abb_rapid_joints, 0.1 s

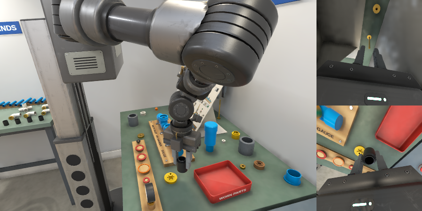R joints 80 47 -122 129 -61 -30 -65, 324 -307 86, 0 0 -100, 77 -63 0, 35. L joints 90 -1 -127 48 -60 24 61, 649 119 145, 0 0 -100, 100 10 0, 26. Torso joints 854. Base. Camera 216 -767 491, 8 92 -38, 99 -11 -6
T_ROB_R: MoveAbsJ [79.8,47.3,-122.2,129.2,-61.4,-29.8,-64.6], vmax, fine, tool0;
T_ROB_R: g_MoveTo 34.9;
T_ROB_L: MoveAbsJ [89.6,-1.4,-127.3,47.8,-60.4,23.5,61.4], vmax, fine, tool0;
T_ROB_L: g_MoveTo 25.6;
Set_torso [853.6];
Set_base [0.0,0.0,0.0];

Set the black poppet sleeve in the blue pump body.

T_ROB_R: MoveAbsJ [81.8,36.8,-121.3,133.0,-66.4,-28.9,-48.9], vmax, fine, tool0;
T_ROB_R: g_MoveTo 32.2;
T_ROB_L: MoveAbsJ [89.6,-1.3,-127.2,48.0,-60.4,23.4,61.5], vmax, fine, tool0;
